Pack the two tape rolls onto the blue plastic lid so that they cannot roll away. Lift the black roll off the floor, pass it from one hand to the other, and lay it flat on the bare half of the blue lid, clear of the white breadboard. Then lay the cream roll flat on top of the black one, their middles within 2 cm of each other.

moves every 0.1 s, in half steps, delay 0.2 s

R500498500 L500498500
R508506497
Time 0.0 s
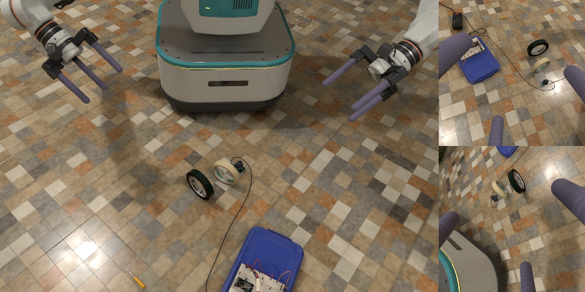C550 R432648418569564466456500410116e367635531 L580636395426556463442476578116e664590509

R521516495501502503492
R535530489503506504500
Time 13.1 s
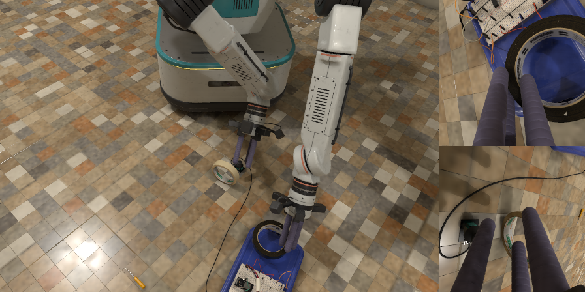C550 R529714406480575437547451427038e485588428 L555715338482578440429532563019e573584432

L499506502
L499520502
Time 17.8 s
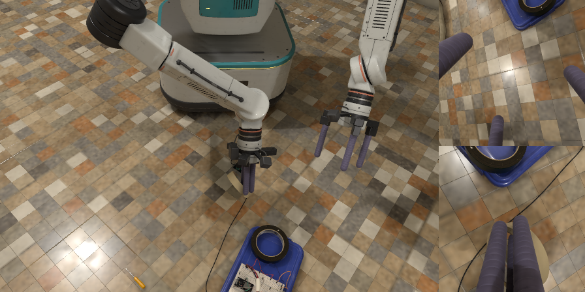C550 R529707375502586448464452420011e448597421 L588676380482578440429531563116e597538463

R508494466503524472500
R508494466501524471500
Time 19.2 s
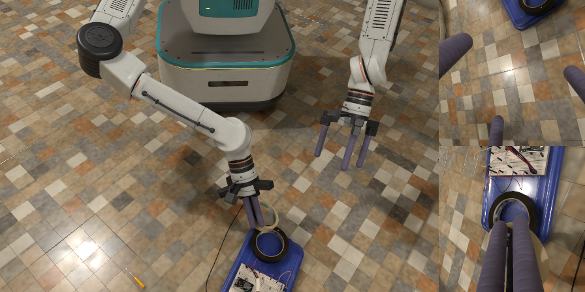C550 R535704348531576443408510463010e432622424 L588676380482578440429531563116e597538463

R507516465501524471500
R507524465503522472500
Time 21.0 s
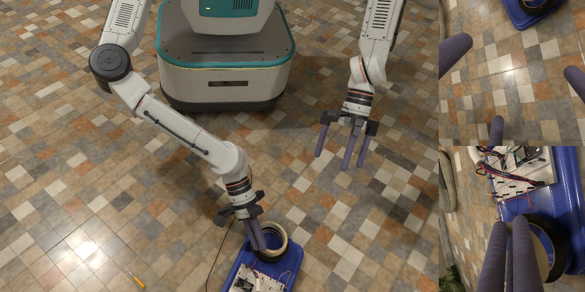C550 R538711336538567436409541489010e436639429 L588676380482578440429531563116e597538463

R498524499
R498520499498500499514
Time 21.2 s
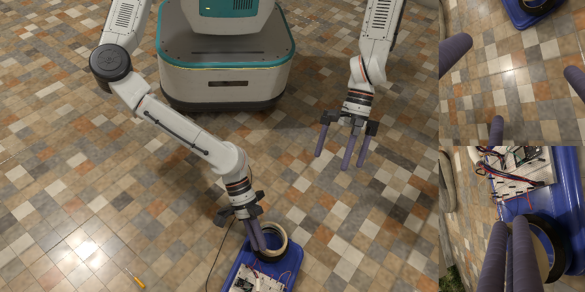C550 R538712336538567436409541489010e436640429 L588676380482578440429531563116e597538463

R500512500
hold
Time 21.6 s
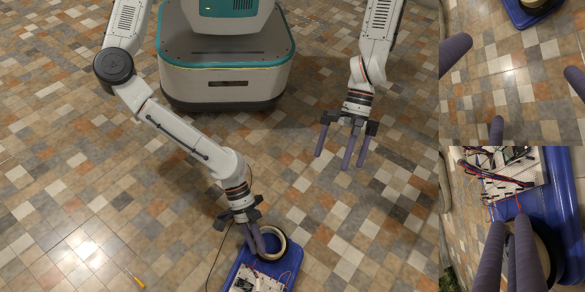C550 R538717336538567436409541489025e437643430 L588676380482578440429531563116e597538463

hold
R496482503
R495466504500500500503
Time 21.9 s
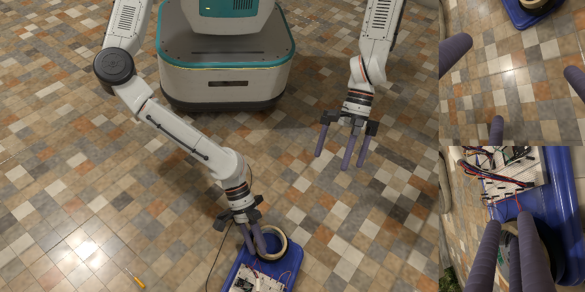C550 R538717336538567436409541489024e437643430 L588676380482578440429531563116e597538463

R494448508500500500503
R494438517500500500523
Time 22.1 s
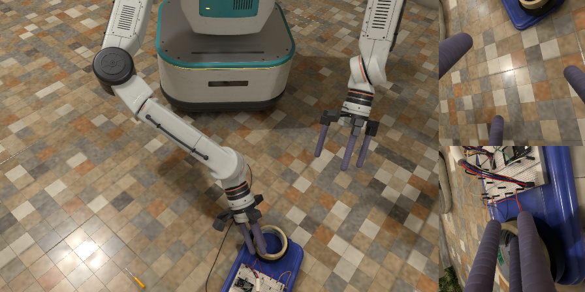C550 R538715336538567436409541488024e436642430 L588676380482578440429531563116e597538463

R486428524
R481428533502500501536e454468501
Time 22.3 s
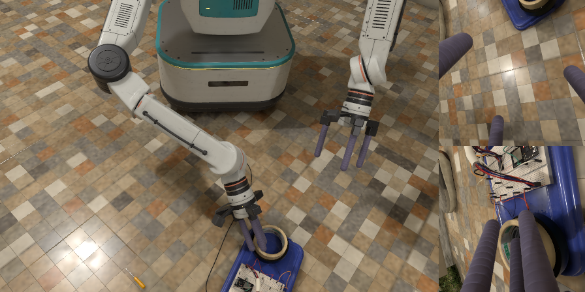C550 R537710337538566436409541488027e434639429 L588676380482578440429531563116e597538463

R476428539
R473430545500500500540
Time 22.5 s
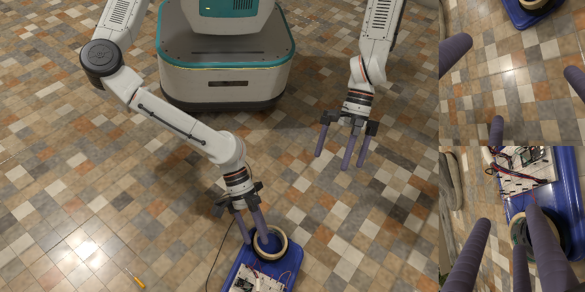C550 R535702339538566436409541489048e429635429 L588676380482578440429531563116e597538463

R473436545500500500526
R478444538500500500520
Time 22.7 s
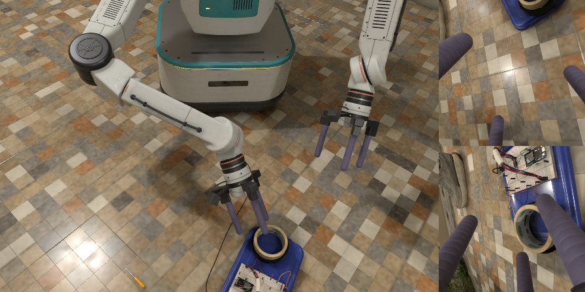C550 R533694344538567436409541489080e424631429 L588676380482578440429531563116e598538463

R484458528
R490474520
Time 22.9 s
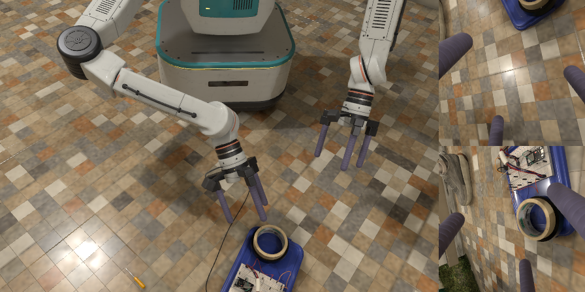C550 R530687349538566435409541489106e418627430 L588676380482578440429531563116e598538463

R495486509
hold
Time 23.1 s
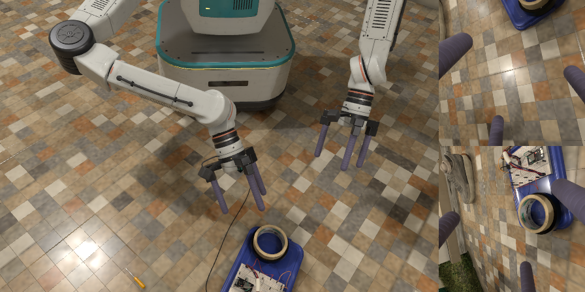C550 R528682352538566435409541489116e414625431 L588676380482578440429531563116e598538463

hold
hold
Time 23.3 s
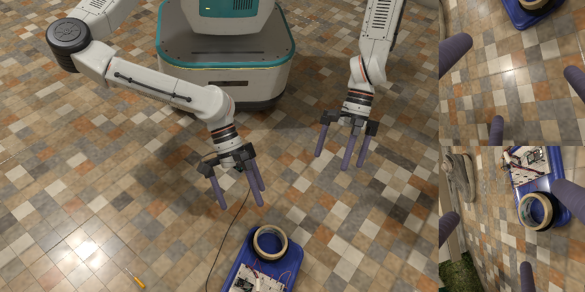C550 R527681353538566435409541489116e413624431 L588676380482578440429531563116e598538463

hold
hold
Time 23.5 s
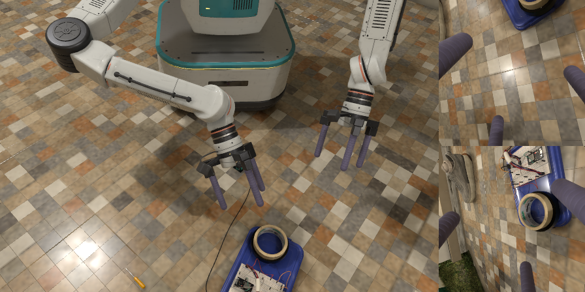C550 R527681353538566436409541489116e413624431 L588676380482578440429531563116e597538463

hold
hold
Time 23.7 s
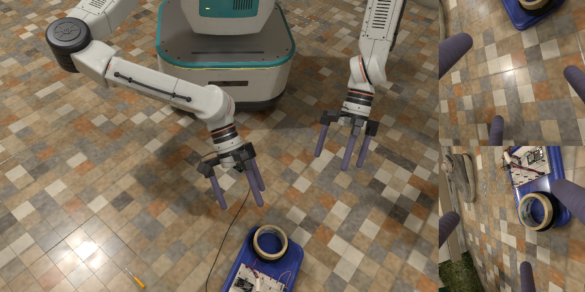C550 R527681353538567436409541489116e413624431 L588676380482578440429531563116e597538463

hold
hold
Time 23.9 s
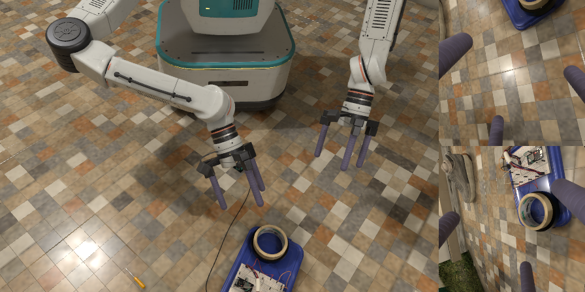C550 R527681353538567436409541489116e413624431 L588676380482578440429531563116e597538463

hold
hold
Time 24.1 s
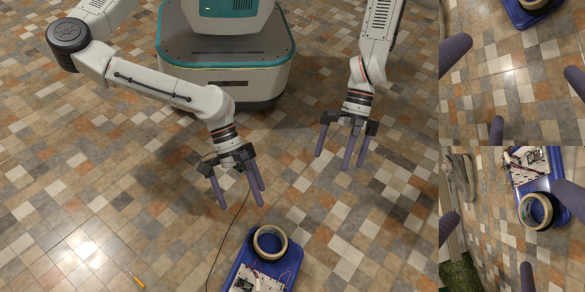C550 R527681353538567436409541489116e413624431 L588676380482578440429531563116e597538463

done
